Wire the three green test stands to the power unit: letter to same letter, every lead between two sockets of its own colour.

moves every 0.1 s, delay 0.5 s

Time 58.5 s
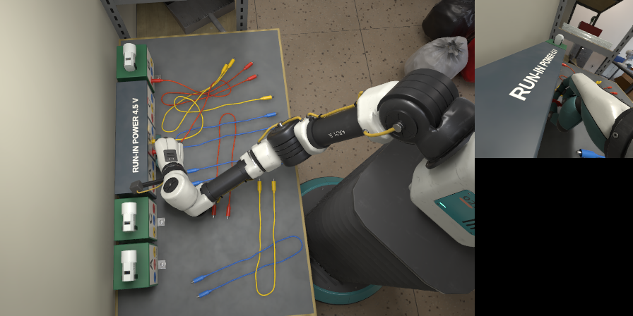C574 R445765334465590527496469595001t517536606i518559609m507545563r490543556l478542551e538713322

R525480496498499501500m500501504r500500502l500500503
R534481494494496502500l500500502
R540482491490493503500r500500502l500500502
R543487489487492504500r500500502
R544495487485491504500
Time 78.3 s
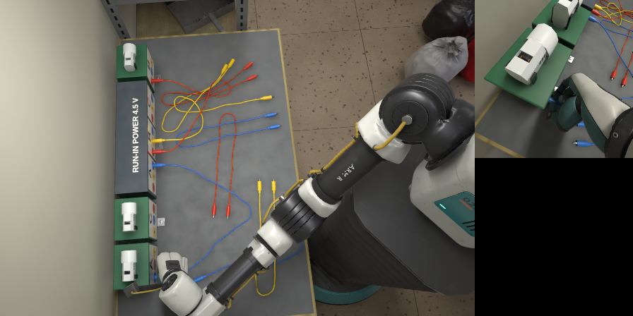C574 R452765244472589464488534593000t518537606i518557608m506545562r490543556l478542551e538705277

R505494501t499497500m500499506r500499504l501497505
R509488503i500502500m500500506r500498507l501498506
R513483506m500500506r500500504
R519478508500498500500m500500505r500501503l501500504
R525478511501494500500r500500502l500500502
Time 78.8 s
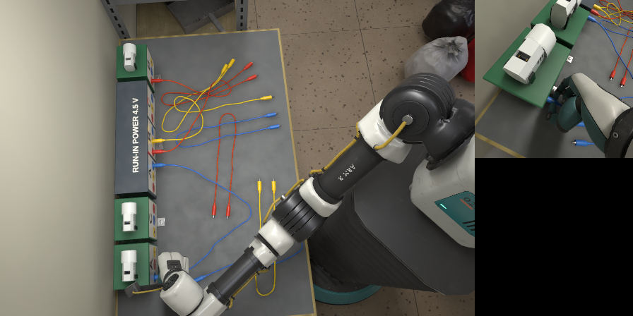C574 R452765244472589464488534593006t519532606i518561608m506545563r490543556l478542551e539706278

R524483514501488501500m500500502l500500502
R519490515502483502500r500499501
R514496516502480502500r500499501
R512498514502480502500
R511499514502480502500r500500501
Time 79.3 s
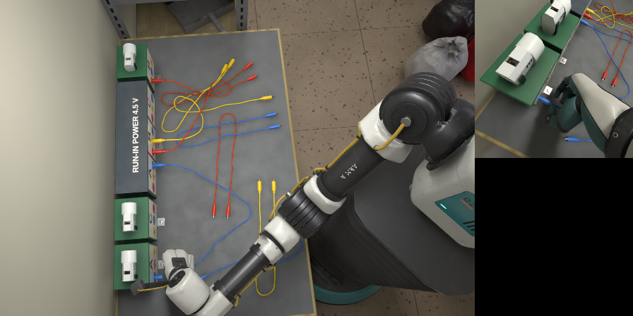C574 R458758246473589463486534593009t518530606i518564608m506544573r490542563l479539558e545712282

R511499514501480502500r500500501
R511500515501479502500
R511499514501480502500
R511499514501480502500
R511499513501480502500
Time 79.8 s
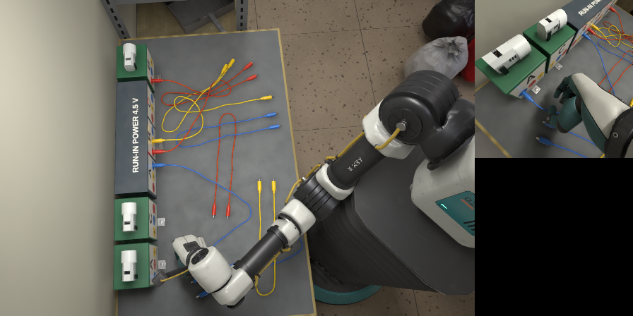C574 R467755253482590459458531585008t518531606i518564608m506544574r490540565l478539560e555719294

R511499514501480502500
R511499513500480503500
R511499513500480503500
R511500513500480502500
R511499514500480502500
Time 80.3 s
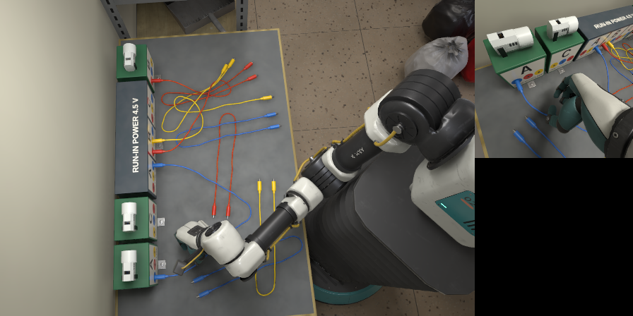C574 R472756260493590457433528568008t518531606i518564608m506544574r490540566l478539560e559722306

R511499514500479502500
R511499513499480502500
R510500513499480502500
R510500513499480502500
R510499513499479502500
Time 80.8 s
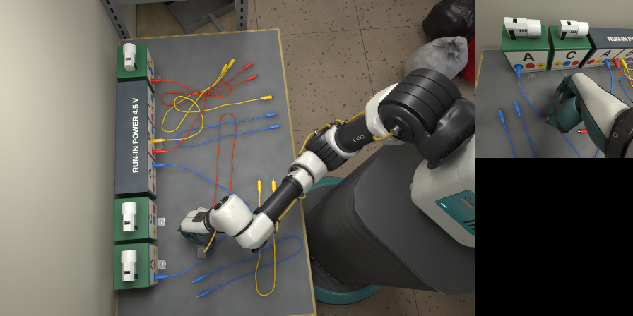C574 R478756267506590457411524538008t518531606i518564608m506544574r490540566l478539560e562722328

R511499512499480502500
R511500513499480502500
R511500512498480502500
R510499512498480502500
R510499512498480502500
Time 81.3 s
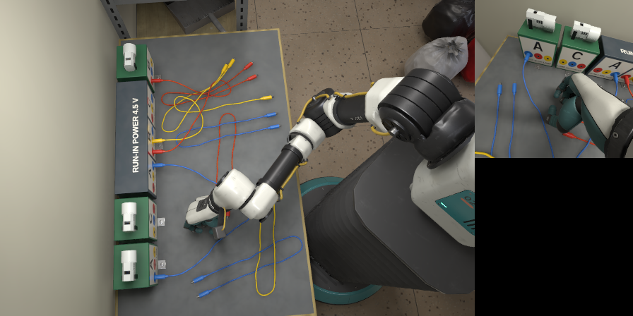C574 R484756275517590461402520504008t518531606i518564608m506544574r490540566l478539560e560714349

R510499512498480502500
R510500512498480501500
R510500513498480501500
R510500513498480501500
R510499512498480501500
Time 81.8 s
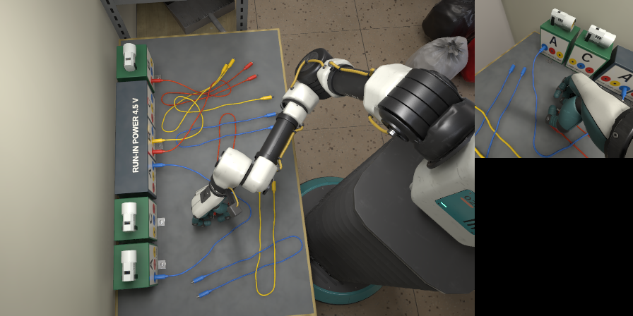C574 R489757281526590466405517473008t518531606i518564608m506544574r490540566l478539560e554702364

R510499511498480501500
R510499512498480501500
R511500512498479500500
R511500512498479500500
R511499512498480500500
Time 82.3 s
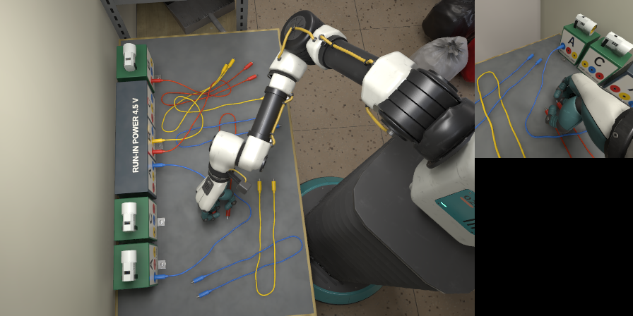C574 R495757288535590474422512439008t518531606i518564608m506544574r490540566l478539560e541679376

R512499512498480500500
R512499511498479500500
R512498510497479499500
R512498511498479499500
R512499512498479499500
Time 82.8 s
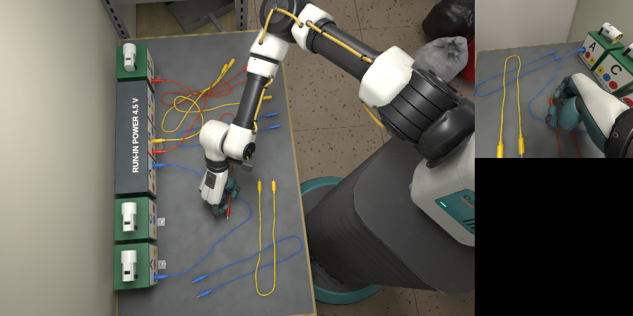C574 R500758295541590484448509415008t518531606i518564608m506544574r490540566l478539560e529663375

R511500512498480499500
R511499512498480499500
R511499513498480499500
R511499512498480499500
R510499511499482499500
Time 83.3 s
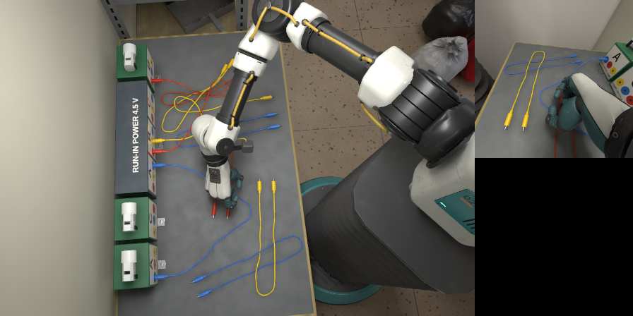C574 R505758301545589494477505403008t518531606i518564608m506544574r490540566l478539560e528663374

R509499509499484499500
R507499507499488499500
R505499504499492499500
R503499502500496500500
R501499500501498500500
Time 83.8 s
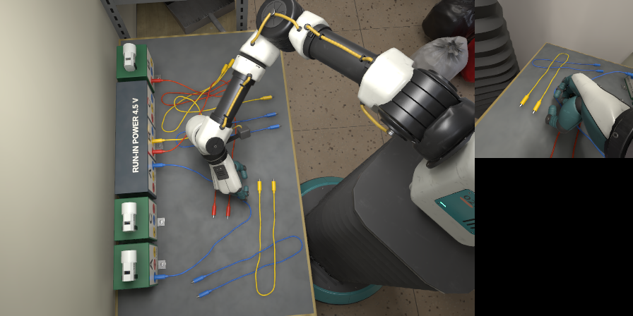C574 R511758309545589508515501401008t518531606i518564608m506544574r490540566l478539560e531672373

hold
hold
hold
hold
hold
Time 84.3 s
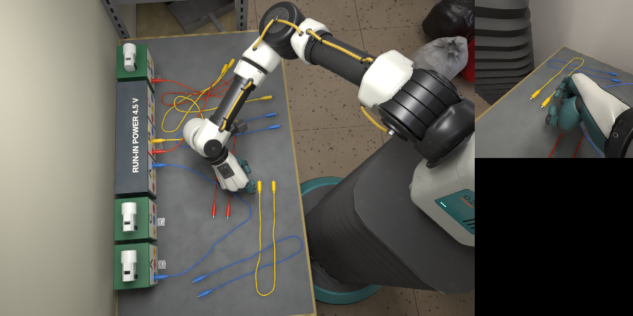C574 R513758312545588514530500405008t518531606i518564608m506544574r490540566l478539560e532675372

R500499498
hold
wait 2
B499499500
B495496498
B489490496
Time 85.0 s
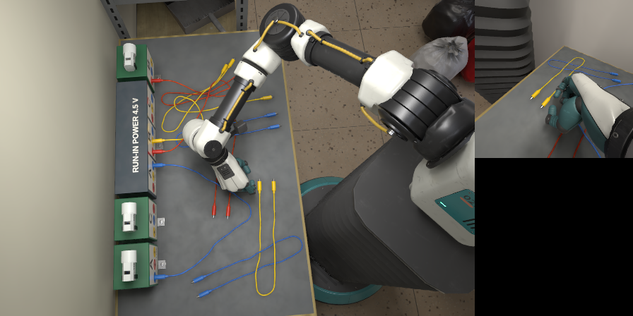C574 R513759312545588515531500405008t518531606i518564608m506544574r490540566l478539560e532676372

B483485494
B478481492
B473478490
B470475489
B469473489
B469473489
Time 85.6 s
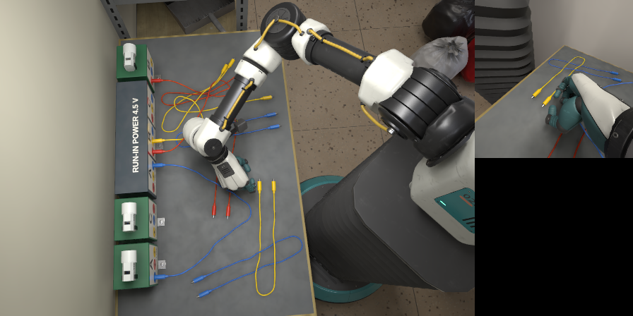C574 R513758315545588515530501405008t518531606i518564608m506544574r490540566l478539560e534676378

B470474489
B471476489
B474478490
B479481492
B484485494
